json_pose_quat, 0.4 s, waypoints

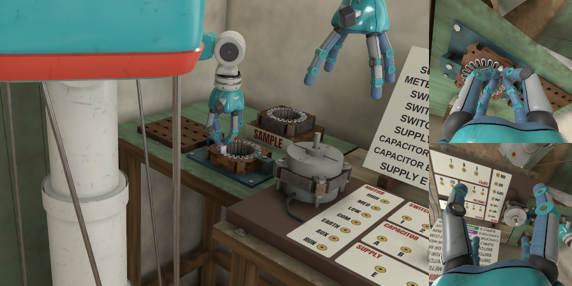R 419 -6 322, 0 0 -100, 0 100 0, 126, tips 0 -73 123, 72 0 123, 0 72 123, -72 0 123. L 331 340 75, 0 0 -100, -96 -28 0, 16, tips 0 14 123, 10 0 122, 0 -15 123, -13 0 123. Base. Camera -24 -689 534, 28 87 -40, 96 -28 6
{"right": {"position": [0.419, -0.006, 0.322], "rotation": [0.001, -0.001, -1.000, 0.000], "gripper": 0.126, "thumb": [0.000, -0.073, 0.123], "index": [0.072, 0.000, 0.123], "middle": [0.000, 0.072, 0.123], "ring": [-0.072, 0.000, 0.123]}, "left": {"position": [0.331, 0.340, 0.075], "rotation": [0.002, -0.801, 0.598, 0.001], "gripper": 0.016, "thumb": [0.000, 0.014, 0.123], "index": [0.010, 0.000, 0.122], "middle": [0.000, -0.015, 0.123], "ring": [-0.013, 0.000, 0.123]}, "base": [0.000, 0.000, 0.000]}

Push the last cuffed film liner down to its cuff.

{"left": {"position": [0.331, 0.340, 0.076], "rotation": [0.000, -0.928, 0.373, -0.003], "gripper": 0.000, "thumb": [0.000, 0.007, 0.123], "index": [0.003, 0.000, 0.123], "middle": [0.000, -0.006, 0.124], "ring": [-0.004, 0.000, 0.123]}}
